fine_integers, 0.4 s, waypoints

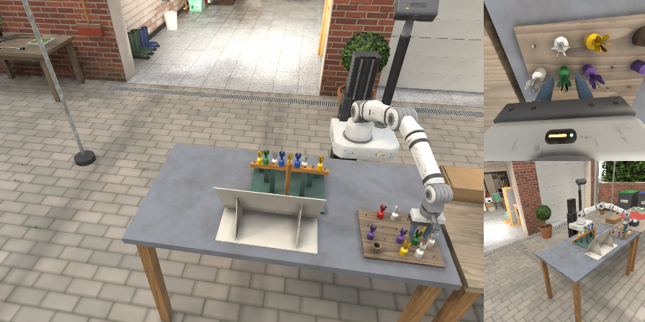R 773 126 67, 0 0 -100, -4 -100 0, 42. Base. Camera 1704 -461 1126, -78 -10 -62, -12 99 -1
77293,12585,6665,31383,-643,-35,4218,0,0,0

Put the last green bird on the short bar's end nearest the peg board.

77270,12585,3037,31385,-643,-10,4218,-3,0,5
